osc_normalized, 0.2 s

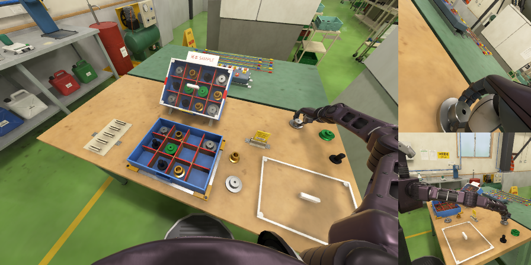R 589 -509 27, 11 -5 -99, 99 -1 11, 29, tips 13 19 104, 20 60 105, 5 61 105, -8 34 51, -17 33 47. Base. Head 0 52. Camera 126 -3 529, 62 0 -79, 0 -100 0

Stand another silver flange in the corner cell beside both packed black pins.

[0.003, 0.009, 0.102, 0.000, 0.000, 0.000, 0.64, 0.005, 0.010, -0.006, 0.000, 0.000, 0.000, -0.005, -0.008, -0.006, 0.001, -0.001, -0.010, -0.006, 0.000, -0.007, 0.000, 0.000, 0.000, 0.000, 0.000]
